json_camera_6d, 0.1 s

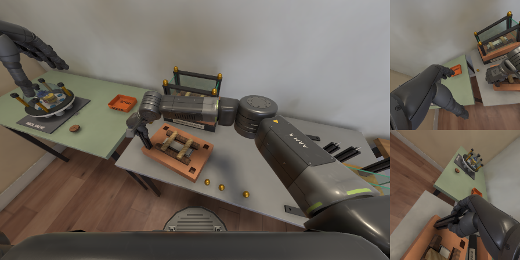R -234 18 598, 1 59 81, -92 -31 23, 20, tips 15 29 125, 21 65 125, 4 63 126, -12 58 122, -28 59 109. L -356 -128 325, 0 62 78, 0 78 -62, 96, tips 15 12 123, 21 -106 124, 4 -106 125, -13 -107 122, -28 -104 102. Base. Head 0 51. Camera 649, 0 -62 -79
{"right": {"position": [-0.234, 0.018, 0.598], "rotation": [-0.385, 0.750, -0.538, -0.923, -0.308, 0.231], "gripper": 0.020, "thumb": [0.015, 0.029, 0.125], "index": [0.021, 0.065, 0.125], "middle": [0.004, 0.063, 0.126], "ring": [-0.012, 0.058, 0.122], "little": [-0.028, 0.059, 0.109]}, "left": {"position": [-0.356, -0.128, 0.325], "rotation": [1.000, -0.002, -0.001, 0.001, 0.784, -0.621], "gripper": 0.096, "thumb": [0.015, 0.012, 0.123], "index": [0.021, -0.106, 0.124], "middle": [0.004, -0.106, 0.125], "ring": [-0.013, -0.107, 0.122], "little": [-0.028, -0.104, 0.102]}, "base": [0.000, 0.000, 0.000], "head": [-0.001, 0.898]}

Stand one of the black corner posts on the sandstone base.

{"right": {"position": [-0.234, 0.019, 0.599], "rotation": [-0.385, 0.750, -0.538, -0.923, -0.309, 0.230], "gripper": 0.005, "thumb": [0.017, 0.050, 0.118], "index": [0.021, 0.052, 0.121], "middle": [0.004, 0.054, 0.123], "ring": [-0.012, 0.058, 0.122], "little": [-0.028, 0.060, 0.109]}, "left": {"position": [-0.356, -0.128, 0.325], "rotation": [1.000, -0.002, 0.001, 0.002, 0.785, -0.620], "gripper": 0.096, "thumb": [0.015, 0.012, 0.123], "index": [0.021, -0.106, 0.124], "middle": [0.004, -0.106, 0.125], "ring": [-0.013, -0.107, 0.122], "little": [-0.028, -0.104, 0.102]}, "base": [0.000, 0.000, 0.000], "head": [0.000, 0.897]}
